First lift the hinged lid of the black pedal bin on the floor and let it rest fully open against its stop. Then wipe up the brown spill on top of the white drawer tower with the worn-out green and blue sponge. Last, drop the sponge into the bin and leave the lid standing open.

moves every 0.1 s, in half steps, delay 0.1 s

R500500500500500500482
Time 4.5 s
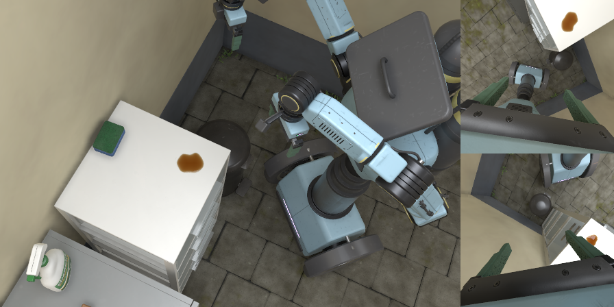C567 R521795467499600499534500406110e575769510 L554785382499600500466500594110e613747340

R492512494499504502500
R480528486495510506471e486522507
R470546479491518509500e476538513
R466558477492526512477e475546515
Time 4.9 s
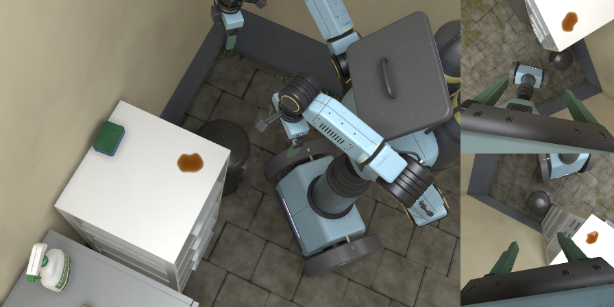C567 R518799465496600497529498404073e573771511 L554785382499600500466500594110e613747340

R467564476494532513500e475548515
R474564476496534514477e481544513
R479562479496534514500e488538512
R484560482498534514477e489534510
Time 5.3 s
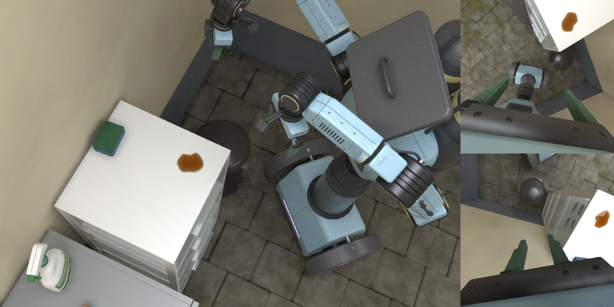C567 R512812460486599496506496400036e568781513 L553785382499600500466500594110e613747340

R488558483498536514500
R492556485498536513477
R495558487501536512500
R497556488501536512500
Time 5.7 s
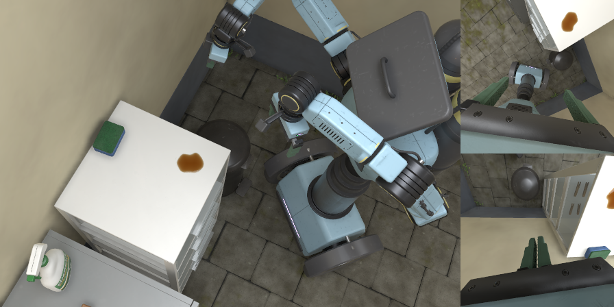C567 R509825456476597500480495402000e566786515 L554785382499600500466500594110e613747340

R499556488501536512500e486518496
R501556489501536512500
R502558492501536512500
R504558491503536512500e480514486
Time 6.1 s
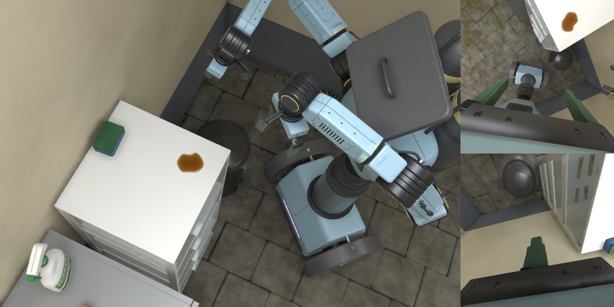C567 R509837454469595509455493411000e564789514 L554785382499600500466500594110e613747340

R506560492503536512500e476518484
R506560492501536512500
R508560493501536512500
R510562494501536512500
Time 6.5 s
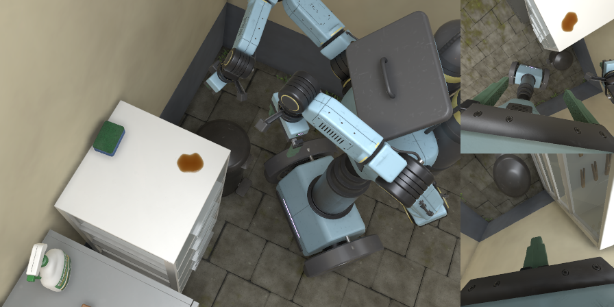C567 R510850452464591519434490426000e559792510 L554785382499600500466500594110e613747340

R512566494503536512500e469526472
R512566494503536512500
R514570493500536513500
R514570493499536515500
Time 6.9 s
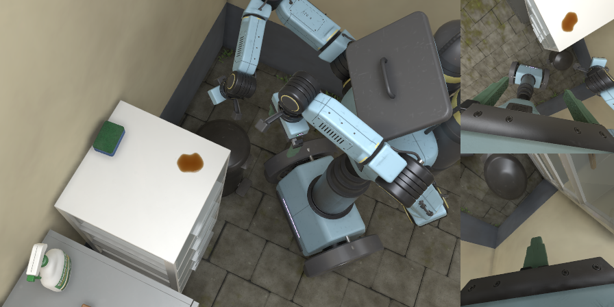C567 R512864451463588531417484446000e552796504 L553785382499600500466500594110e613748340

R516574494501534516500
R516576494501534516500
R519580493499534515500
R521584492499534517500
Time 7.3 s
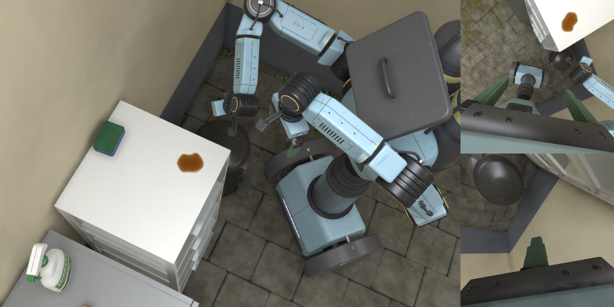C567 R515881449462583541409474468000e545803495 L554785382499600500466500594110e613748340

R523588493499534517500e473550445
R524590491498532519500
R527592491499532521500
R530594492499532521500
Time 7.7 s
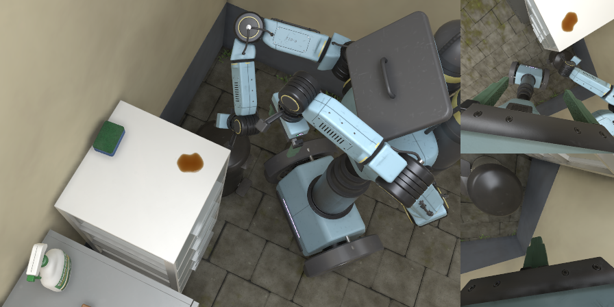C567 R520900447463578550408462491000e539814483 L554785382499600500466500594110e613748340

R533596491497530521500
R537598491496530522500
R540598490496530522500
R543598489496530522500
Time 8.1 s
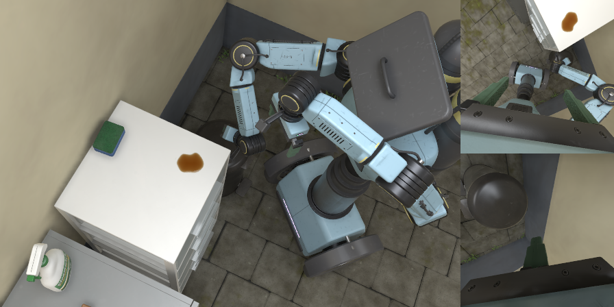C567 R527921445463573558416447512000e538832472 L554785382499600500466500594110e613748340

R545596488495530524500
R549594490495528524500
R552592489495528524500e538580452
R554590488493528523500
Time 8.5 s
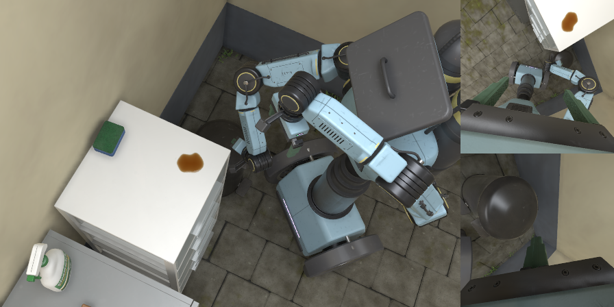C567 R537942443464568564431434531000e543851462 L554785382499600500466500594110e613748340

R558590490494528522500
R560588491494530522500
R561584489494530522500
R561580487494528522500
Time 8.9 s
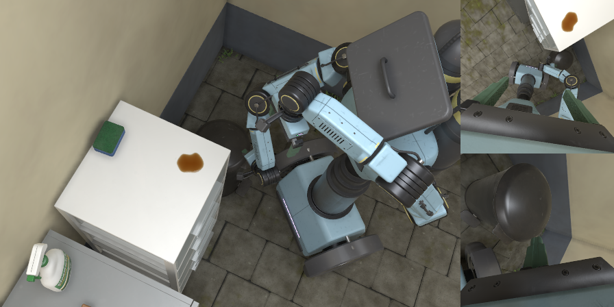C567 R550961440468564570452426547000e554868452 L554785382499600500466500594110e613748340

R558570490493526519500
R553560492494524517500
R538548494496518514500
R532538493496514509500
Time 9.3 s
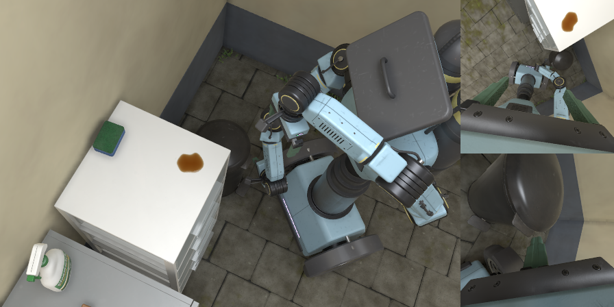C567 R561976438473563573473422556000e569880443 L554785382499600500466500594110e613748340

R520522496497508505500
R510510498
R500502500499500502500
hold
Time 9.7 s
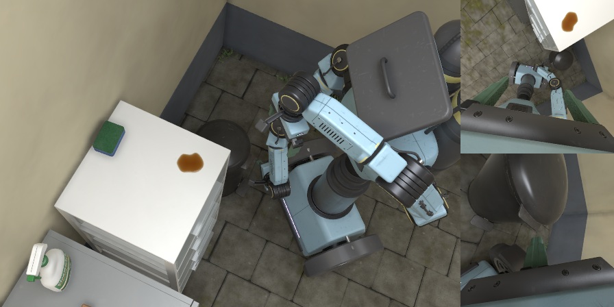C567 R565980437474562574478422559000e577884439 L554785382499600500466500594110e613748340

hold
R500504500 L500504500
R500518500e501516498 L500518500e500516500
R501534498e498534499 L500534500e500534500
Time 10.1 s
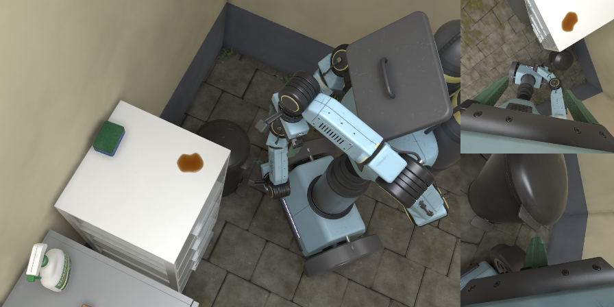C567 R565980438474563574479422559000e577884439 L554786382499600500466500594110e613748340

R500548500e503546499 L500548500e500546500
R500554500e512548494 L500554500e500544496
R500550500e509546495 L500550500e500542496
R500542500e500542500 L500542500e500542500
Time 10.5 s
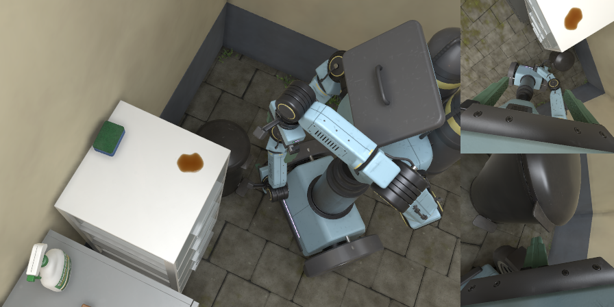C567 R565992438474562574479422559000e579895438 L554798382499600500466500594110e613758339

R498540499e495540502 L500540500e500542500
R500536500e492538503 L500536500e499542502
R500528500e484534510 L500526500e500538504
L500512500
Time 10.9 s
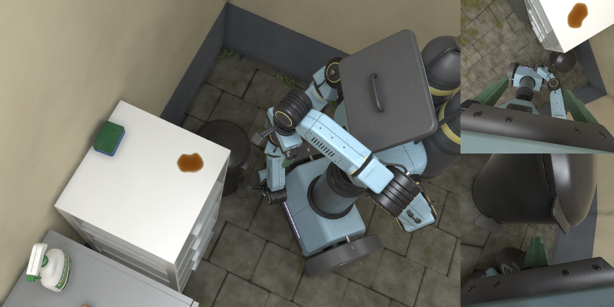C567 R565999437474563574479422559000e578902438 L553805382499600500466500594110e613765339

hold
hold
hold
hold
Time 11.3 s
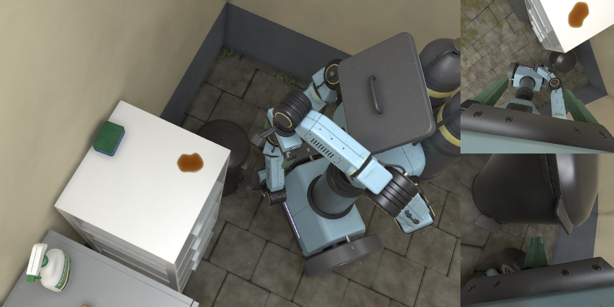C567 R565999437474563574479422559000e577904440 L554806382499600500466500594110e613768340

R487494498500504500500
R475488501499508497500
R467490509
R471494515500502500500
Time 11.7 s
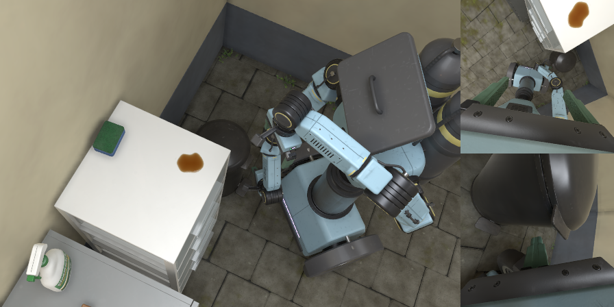C567 R561998438477563574480423560000e575903440 L554806382499600500466500594110e613768340

R475492515
R484484510
R492470507
R495454502
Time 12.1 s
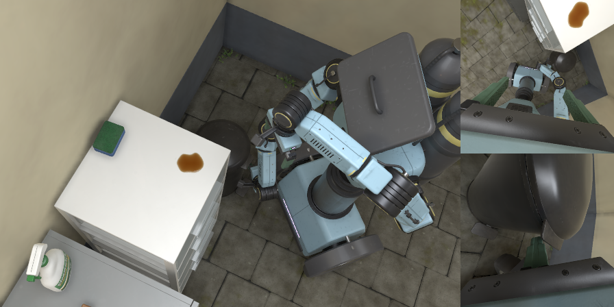C567 R557996441477563574480422560000e570901443 L554806382499600500466500594110e613768340

R492444503500498500500
R488440506500496500500
R488428507497494501500
R485414508497490501500
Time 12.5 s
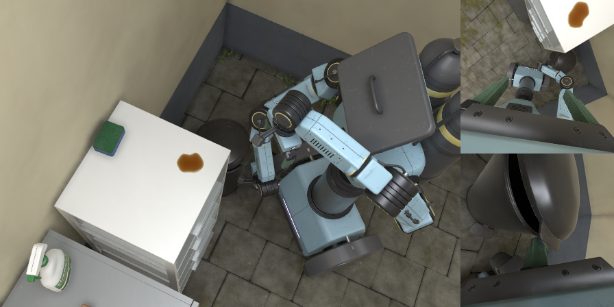C567 R556984441476564573479423560000e561895450 L554806382499600500466500594110e613768340

R478400514498486499500
R471394519496484498500
R461398526496484500500
R452402530496482500500
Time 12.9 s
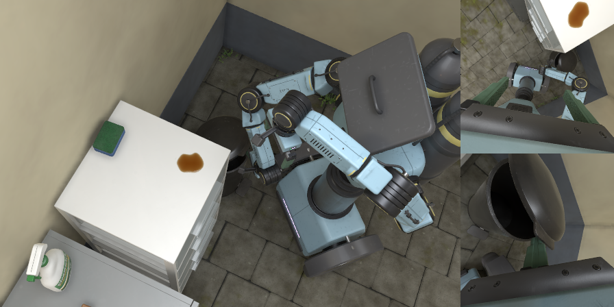C567 R551963444468567568472425560000e550883461 L554806382499600500466500594110e613768340

R443406535496480498500
R437414539495480497500
R428422543495480497500
R423430545496480498500
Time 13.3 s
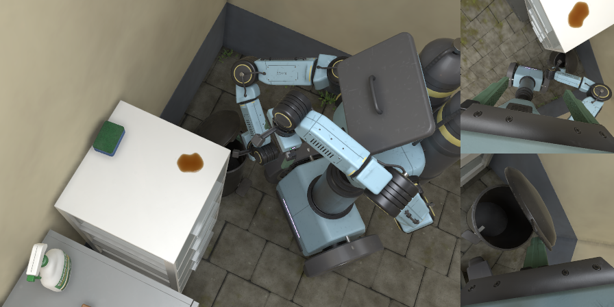C567 R538943452459570559462428559000e543865476 L554806382499600500466500594110e613768340

R422442547496482498500
R421452549496484498500e516432574
R421462549496484498500e522444566
R422470547496486498500
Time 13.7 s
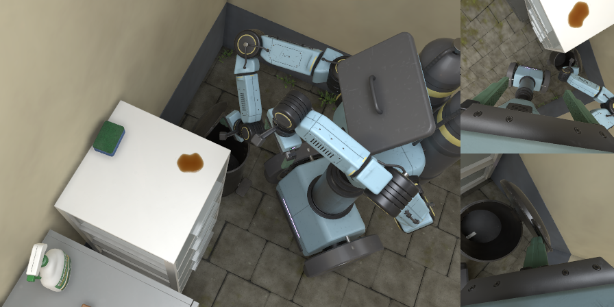C567 R522931463453572551454431555000e544849493 L554806382499600500466500594110e613768340

R428480543496488498500e532482558
R435486540498490499500e530494548
R446494534498494499500e519494529
R454496527497496501500
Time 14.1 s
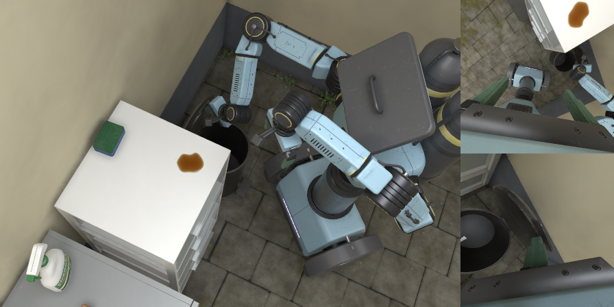C567 R507927472450574545448433553000e551843506 L554806382499600500466500594110e613768340

R466498521500496500500
R474500518500496500500
R479500512
R485500508
